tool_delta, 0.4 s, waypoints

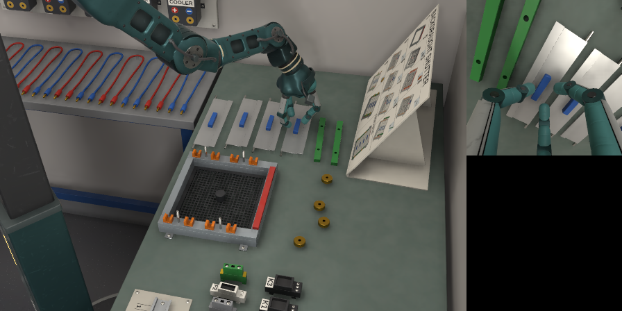R 125 983 1271, 0 100 0, -97 0 24, 34, tips 0 -25 152, 22 13 153, -22 13 152. Base. Camera 1022, -2 66 75, 100 4 0

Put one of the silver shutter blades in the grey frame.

R500500521500500500499t500499500i500500500m500500501 B500500500
